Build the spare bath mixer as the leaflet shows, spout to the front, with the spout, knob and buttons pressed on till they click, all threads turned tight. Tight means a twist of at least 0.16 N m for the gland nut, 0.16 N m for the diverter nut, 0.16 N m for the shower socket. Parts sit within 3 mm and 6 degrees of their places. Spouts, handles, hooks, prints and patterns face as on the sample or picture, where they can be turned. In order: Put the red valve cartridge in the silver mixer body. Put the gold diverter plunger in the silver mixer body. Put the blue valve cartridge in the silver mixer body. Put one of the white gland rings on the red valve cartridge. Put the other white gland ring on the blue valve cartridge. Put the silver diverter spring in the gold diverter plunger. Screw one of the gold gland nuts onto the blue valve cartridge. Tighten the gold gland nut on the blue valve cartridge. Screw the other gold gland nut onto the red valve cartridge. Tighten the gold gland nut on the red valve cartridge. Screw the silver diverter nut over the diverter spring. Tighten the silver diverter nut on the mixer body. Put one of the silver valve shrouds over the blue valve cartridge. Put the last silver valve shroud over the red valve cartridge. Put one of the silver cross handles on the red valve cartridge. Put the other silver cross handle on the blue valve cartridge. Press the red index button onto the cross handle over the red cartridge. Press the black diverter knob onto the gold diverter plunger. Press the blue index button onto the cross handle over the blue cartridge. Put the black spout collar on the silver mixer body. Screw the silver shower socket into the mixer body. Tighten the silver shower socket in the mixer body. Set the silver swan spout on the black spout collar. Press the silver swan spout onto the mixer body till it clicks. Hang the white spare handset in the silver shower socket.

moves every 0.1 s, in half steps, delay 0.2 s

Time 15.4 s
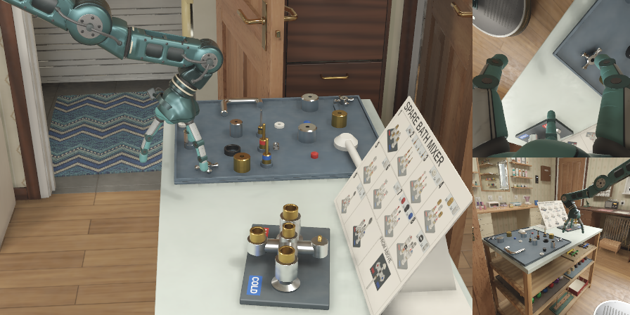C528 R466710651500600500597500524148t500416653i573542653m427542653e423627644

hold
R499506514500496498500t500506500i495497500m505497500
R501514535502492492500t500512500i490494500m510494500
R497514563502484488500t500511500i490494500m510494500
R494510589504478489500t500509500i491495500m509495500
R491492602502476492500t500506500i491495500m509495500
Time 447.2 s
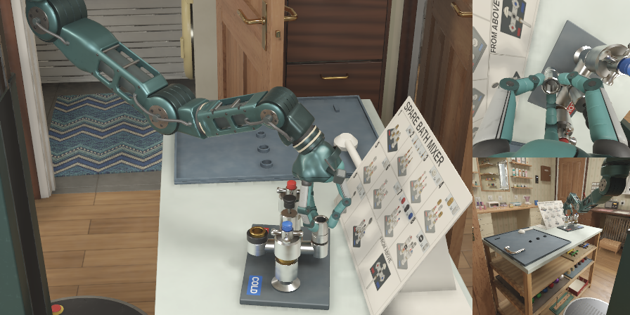C528 R541707574507598481405512529025t500479653i518511651m482510652e466670624

R502498500500506498500
hold
hold
R500498500500498500500t500514494i487492494m514491493
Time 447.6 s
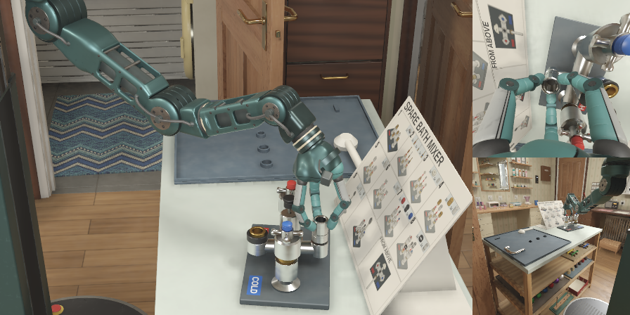C528 R541707574507598481410514540025t500479653i518511651m482510652e466670625

R500498500500496500500t500507497i494496497m507496497
Rt500499500i500500501m499500500
R500498500498492500500i501500500
R500500500496464506500t500498500i501501500m499501500
R500502500496434512500i501501499m499501499
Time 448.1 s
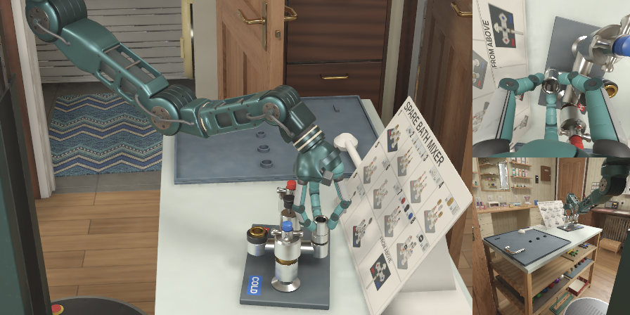C528 R541707574507598481409514538028t500478653i520511652m481511652e466670625

R500500500495418516500t500497500i502501500m497502500
R500500500495416516500t500497499i502501499
R500500500494422514500i501501500
R500500500494430514500
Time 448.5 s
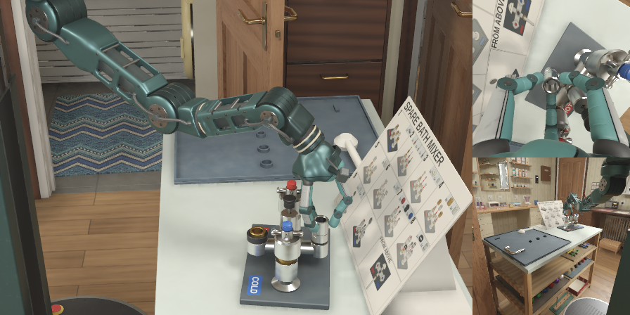C528 R541707574507598480401505491033t500475653i521512652m479512652e466664619

R500498500496448510500i501500501
R500498500500474504500
hold
hold
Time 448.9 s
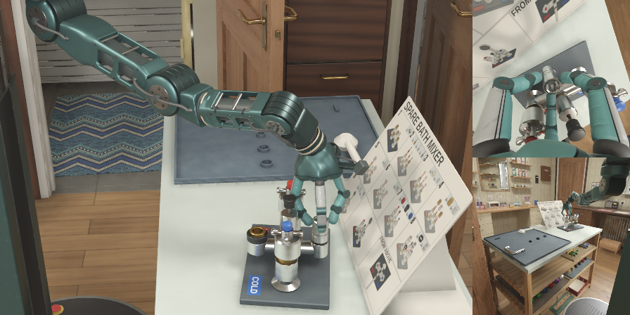C528 R541707574507598480413496450035t500473652i523513652m478513652e468653615

hold
R500500500500502500500t500505500i496498500m503498500
R500500500500504500500
Ri496498500
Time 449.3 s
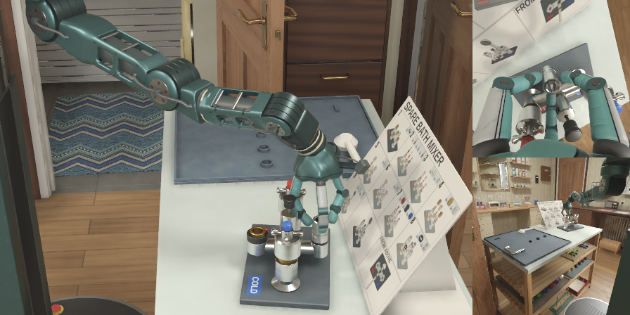C528 R541707574507598481415496448034t500474652i522513652m478513652e468652615

R500500500500508498500t500505500i501500500m503498501
R500500500502532494500t500499500m503498501
R500500500504558488500t500502499i495497498m503498499
R500500500506574486500t500507497i489493496m509495495
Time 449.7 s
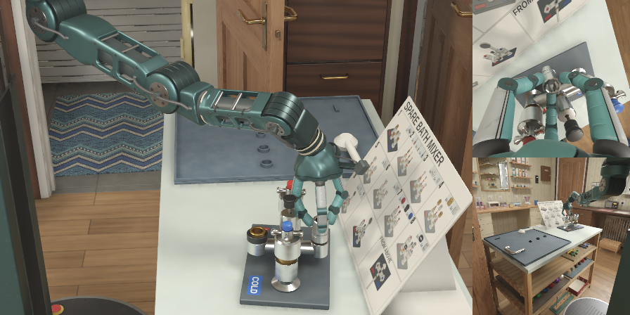C528 R541707574507598481409498458029t500478653i521512653m481511653e468656616

R502500502505580484500t500513494i484490492m515492491
R502500502505582484500t500513494
R502500502505584484500t500514494i485491492m516491491
R502498502504560488500
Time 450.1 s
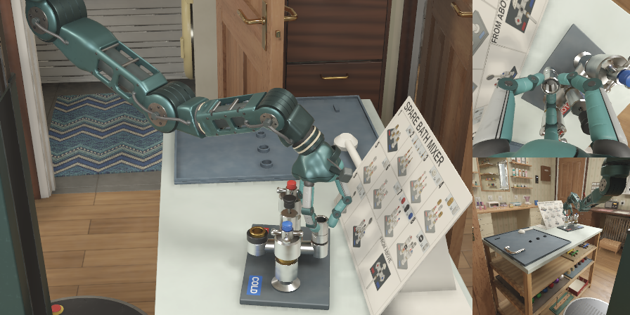C528 R541707574507598481401510514025t500478652i518510651m482510652e466669622

R502498500500526494500
R502498500
hold
Rt500513494i488492494m514491492
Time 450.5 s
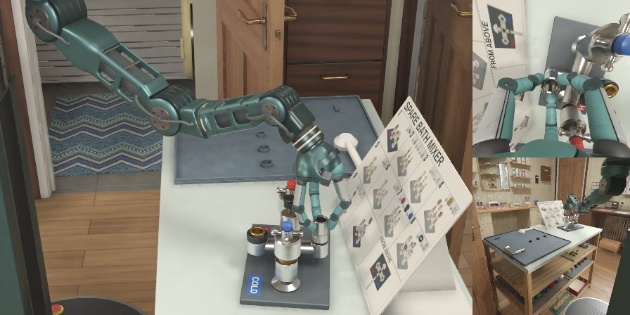C528 R541707574507598481410514540025t500478652i517510651m482510652e466671625

R502498500500498498500t500506498i494496498m506496497
Rt500499500i500500501m499500500
R502498500500496500500t500499500i501500500
R502500500500494502500t500498500i501501500m499501500
R502500500498472506500t500498500i501501499m499501500
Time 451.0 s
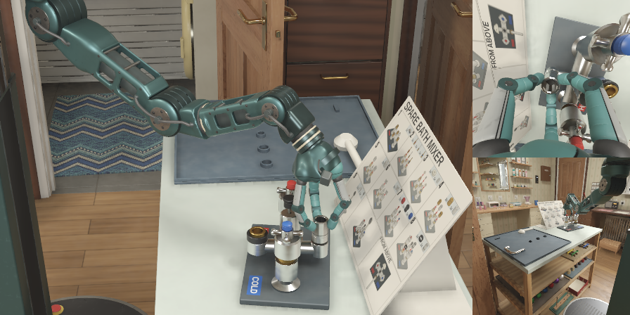C528 R541707574508598480409515539028t500477653i519511652m481511652e466671625

R500500500496442512500t500497500i501501499m498501500
R500500500495422516500
R500500500495416516500
R500500500494420514500
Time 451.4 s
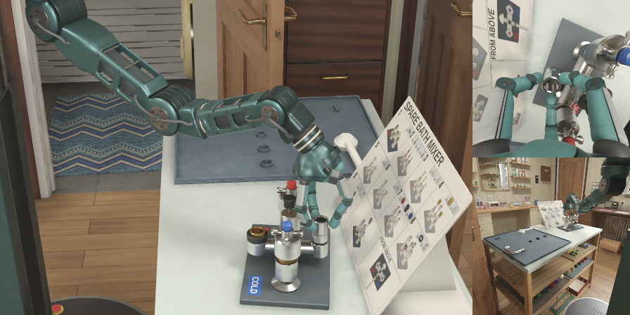C528 R541707574507598480402511519032t500475653i521512652m480512652e466669623

R500500500494428514500
R500500498496440512500
R500498500498466506500
hold
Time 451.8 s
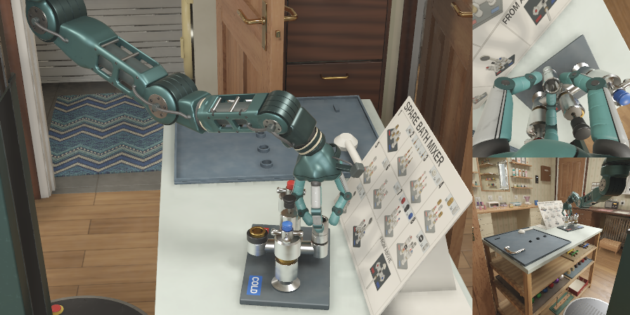C528 R541707574507598480410498456034t500473653i521512651m479512652e468654616

hold
Rt500502499i502501501
R500500500500502500500t500506499i503501501m504498500
Rt500505500
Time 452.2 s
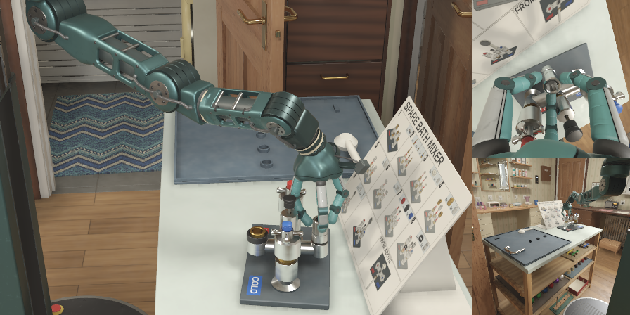C528 R541707574507598480415496448034t500474653i522513651m479512652e468652615

R500500500500508498500t500504500
R500500500502534494500t500499500m500500501
R500500500506558488500t500503498i495497498m505497497
R500500500505574484500t500506497i492495497m508495496
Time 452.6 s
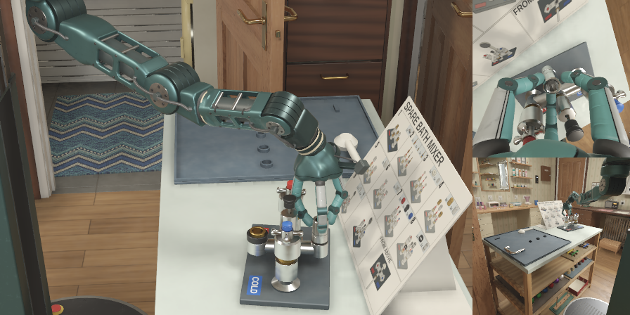C528 R541707574507598480409498458031t500478653i524514652m481511653e468657616

R502500500505580484500
R502500500505582484500t500506498
R502500500505582484500t500507497i495497498m509495496
R502498500504560488500t500509496i493496497m511494495
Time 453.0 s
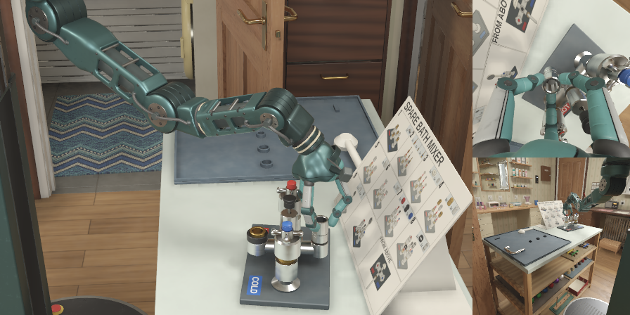C528 R541707574507598481401510514027t500478652i520511650m482511652e466669622

R500498498502526494500t500510496i492495497m511493495
R500498498500506498500t500509497
Rm511493495
Rt500510496i490494496m513492494
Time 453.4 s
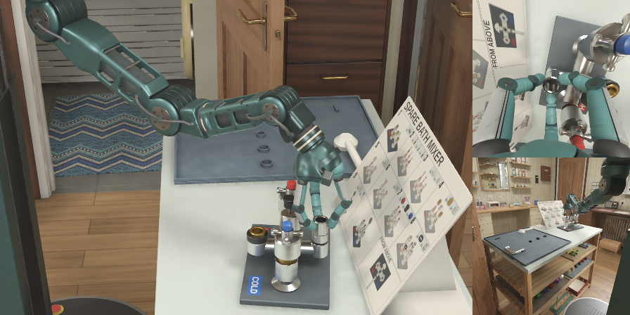C528 R541707574508598481409515540026t500479652i519511650m482510652e466671625

Ri490494495
Rt500504498i495497498m506496497
R498500498500498500500t500499500i501500500m499500500
R498500498500496502500t500499500m499501500
R498500498500494502500t500498500i502501500m499501500
R500502500498472506500t500498500i502501500m499501500
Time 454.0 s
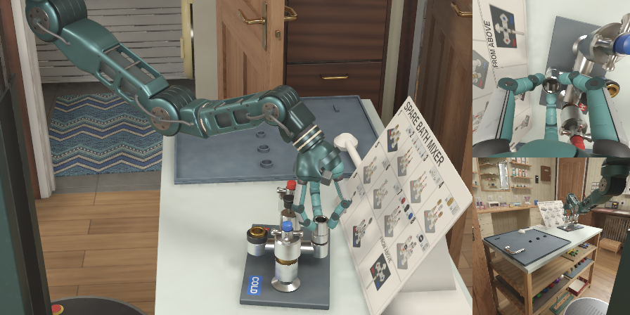C528 R541707574508598481409515539029t500478652i520512651m480511652e466671625

R500502500494442512500
R500500500495422516500i499500500
R500498500495416516500t500498500m498501500
R500498500494420514500i499500501
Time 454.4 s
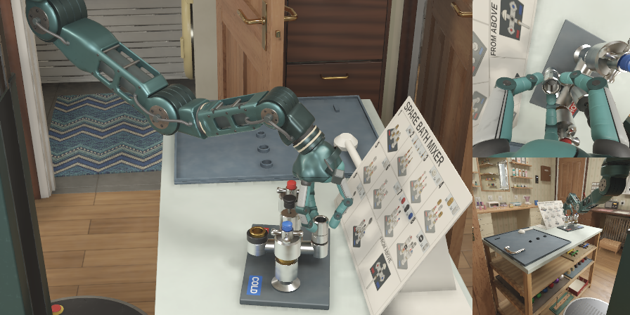C528 R541707574507598480400508503032t500476652i522513651m479512652e466667621

R500500500494428512500t500498500i501500501
R500500500496440512500m499501500
R500498500498466506500i501501501
hold
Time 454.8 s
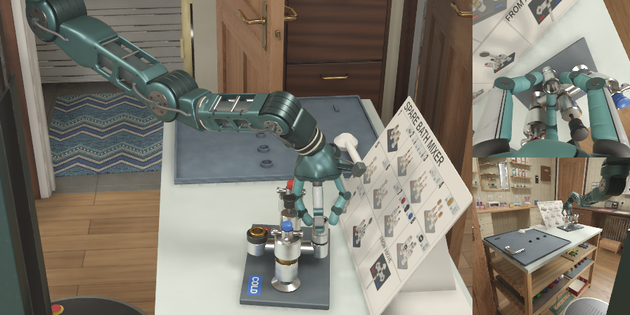C528 R541707574508598480410498456034t500474652i522512652m478513652e467659617

R498502500500498500500
hold
hold
R500500500500502500500t500504500i497498500m503498500
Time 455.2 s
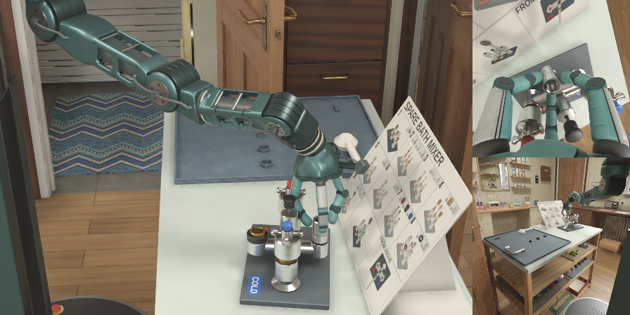C528 R541707574508598481415496447036t500474652i523513652m477513652e468652615

R500500500500504500500t500505500i496498500m504498500
R500500500500504500500t500505500i496497500m504498500
R500500500500508498500t500505500i499500500m504498500
R500500500502532494500t500501500i498499500m501500500
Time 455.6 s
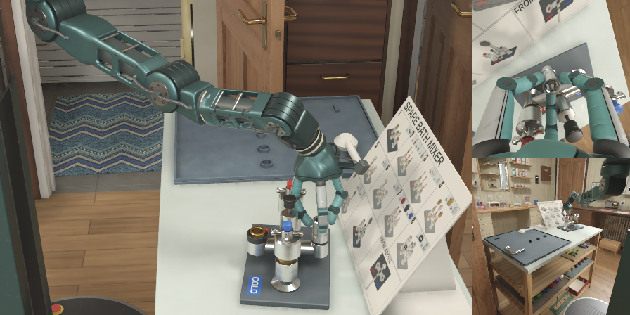C528 R541707574507598480414496449029t500478652i521512653m480512652e468653615

R500500500506558490500t500505497i492495496m507496496
R500500500506574486500t500510495i486492493m513493493
R502500500505580484500
R502498502505584482500
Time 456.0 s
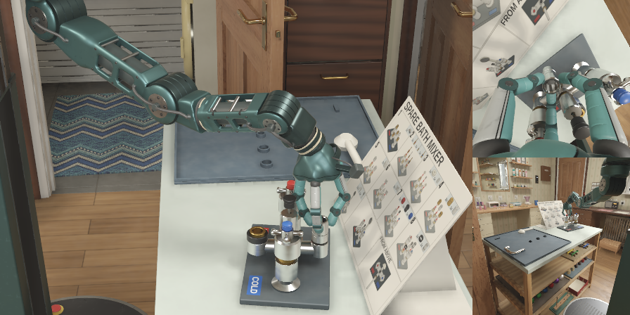C528 R541707574507598481401504483026t500479652i518511652m481511652e466664619

R502498502505582482500t500512495i487493494m513492494
R502498500504558488500t500514494i486492493m515491493
R502498500500526494500i485491493m516490492
hold
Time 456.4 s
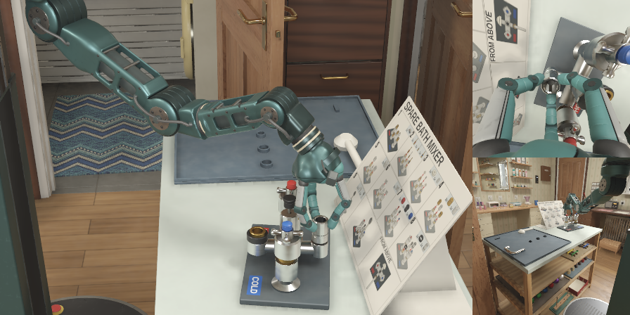C528 R541707574507598481408514537025t500479652i518510651m482511652e466671624

Rt500514493
R502498500t500513494i487492494m514491493
Rt500506497i494496497m507496497
R502498500500498500500t500499500i500500501m500500501
R502498500500496500500t500499500i501500500m499501500
R502500500500494500500t500498500i501501500m499501500
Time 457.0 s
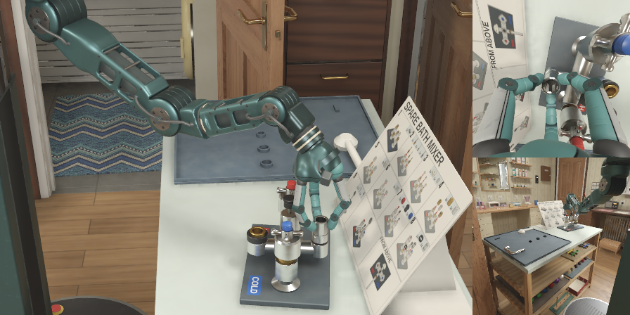C528 R541707574507598480409515540026t500478652i518510651m481511652e466671625

R500502500498472506500t500498500i501501499m499501499
R500502500496440514500t500497500i502501499m498501499
R500500500495422516500
R500498500495416516500
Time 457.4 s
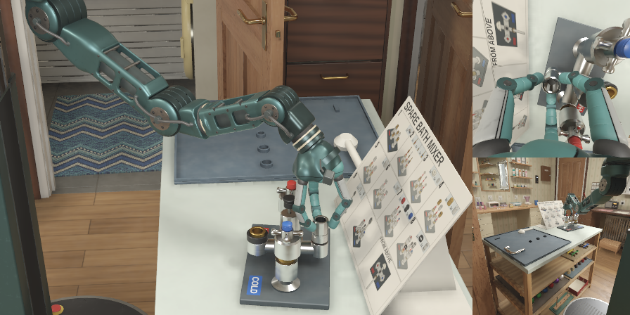C528 R541707574507598480404512526031t500476653i521512652m480512652e466669623

R500500500497420516500
R500500500496428514500i501500501m499500501
R500500498496440510500
R500498500498466506500
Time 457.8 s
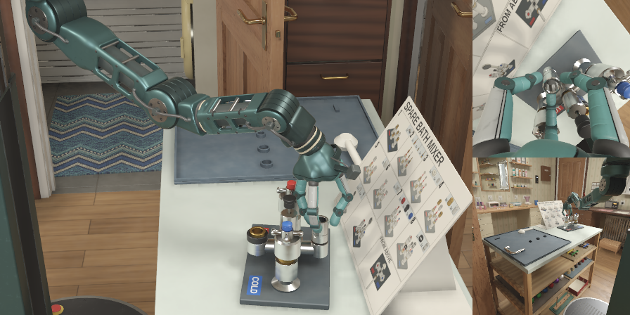C528 R541707574507598481406500467034t500474653i522513651m478513651e468658617

Rt500499500
Ri501500500
Rm499500500
Rt500504500i497498500m503498500
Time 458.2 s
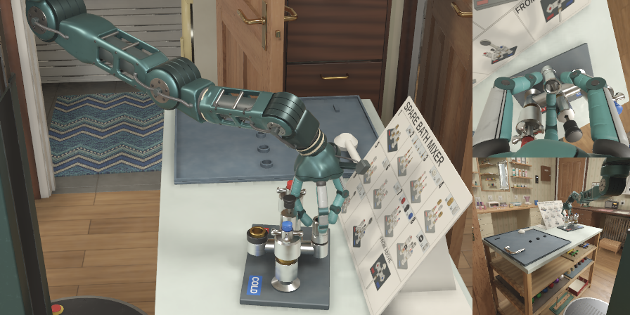C528 R541707574507598481415496448036t500473653i523513652m477513652e469651615

R500500498500502498500t500505500m504498500
Rt500505500i496498500
R500502500500504500500t500505500i501500500m504498500
R500500502500514498500t500505500m500500501
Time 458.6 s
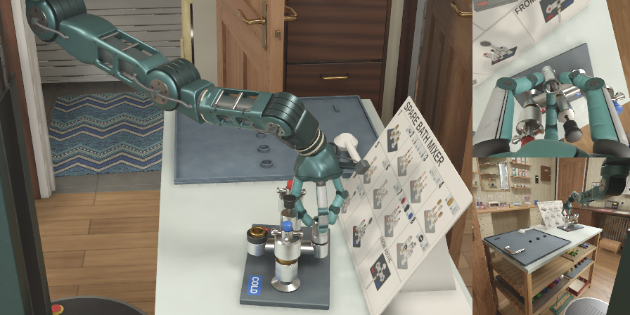C528 R541707574508598481414497448029t500478653i521512652m480512652e468652615

R500500500502540492500t500504498i494497498m505497498
R500502500506566488500t500508496i488493495m512493494
R500500500505580484500
R500500500505584484500t500510496i489494495m513493494
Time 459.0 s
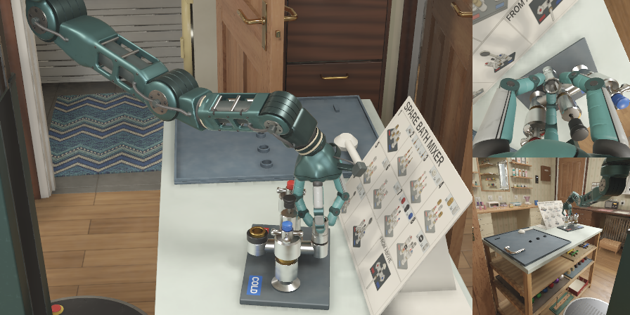C528 R541707574507598481406501467028t500479653i520512652m481511653e467658617

R500500500505584482500
R500498500505576484500t500510495m512493494
R502498500504546490500
R502498500500516496500m511493494
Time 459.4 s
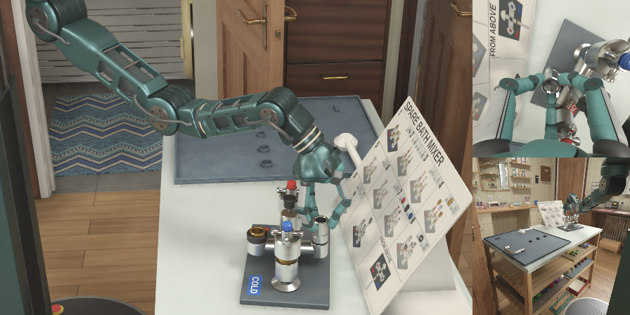C528 R541707574507598481407514533026t500479653i519511651m482510652e466671624

Rt500511495m512492494
Rt500513494i488493495m514491493
Rt500509496i491495496m510493495
R500498500500498500500t500503499i497498499m503498499
R500498500500496500500t500499500i501500500m499500500
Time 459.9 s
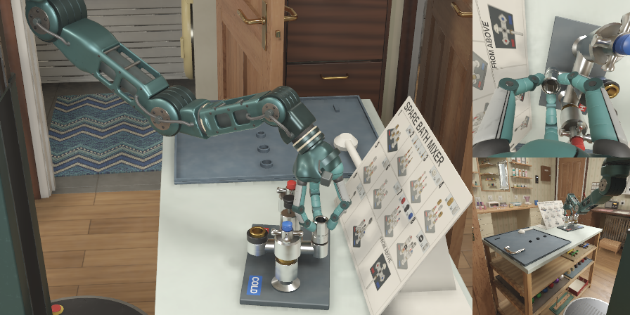C528 R541707574507598480410515540026t500479652i519511651m482510652e466671625

Rt500499500i501501500m499501500
R500500500500490502500t500498500i502501500m499501500
R500502500498460508500t500498500i502501500m498501500
R500502500494430514500t500497500i502501500
